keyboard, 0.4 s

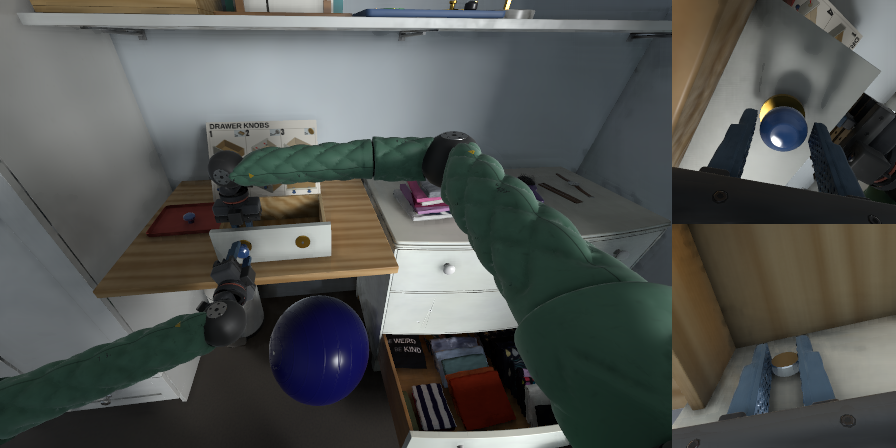R -253 465 583, 0 100 0, 99 0 12, 22. L -247 467 521, -12 1 99, -31 -95 -3, 46. Base. Camera 533, 0 58 81, 100 0 0

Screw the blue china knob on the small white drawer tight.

R> x22 L> x46
